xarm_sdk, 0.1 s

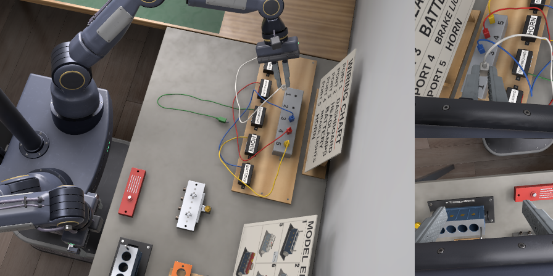R 271 -238 172, 0 0 -100, 0 100 0, 110. L 657 282 134, 36 -58 -73, -93 -23 -28, 12. Base. Camera 604 -426 1420, -8 36 -93, 97 23 0
right.set_servo_cartesian([271.5, -238.4, 172.3, -179.9, -0.1, 180.0])
right.set_gripper_position(850)
left.set_servo_cartesian([657.3, 282.5, 134.3, -158.7, -38.7, -89.9])
left.set_gripper_position(92)
base.move(0.0, 0.0, 0.0)

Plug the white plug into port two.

right.set_servo_cartesian([271.7, -238.3, 172.2, -180.0, -0.1, 180.0])
left.set_servo_cartesian([682.4, 271.5, 117.3, -170.2, -50.4, -69.0])
left.set_gripper_position(0)
